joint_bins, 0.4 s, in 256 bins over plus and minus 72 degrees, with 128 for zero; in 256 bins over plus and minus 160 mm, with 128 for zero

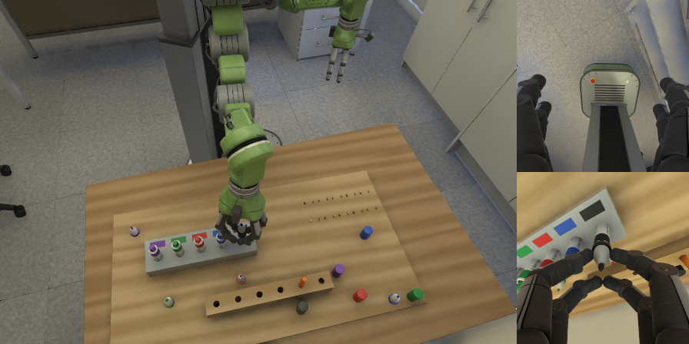R joints 67 3 54 70 111 151 47, 250 -661 129, -1 -24 -97, 100 0 -1, 17, tips 18 -17 146, 18 15 145, -18 7 143, -18 -9 144. L joints -24 -40 87 68 114 155 -132, 384 59 79, 0 0 -100, 0 -100 0, 126, tips 18 74 147, 18 -74 147, -18 -74 147, -18 74 147. Torso joints 663. Base. Camera 354 -933 831, -13 53 -84, 96 26 2

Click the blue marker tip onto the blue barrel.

123 131 145 116 116 139 116 61 128 124 128 128 133 130 128 139 130 128 119 130 128 128 128 128 128 128 128 255 128 128 128 128 128 128 128 128 128 128 128 128 128 128 128 128
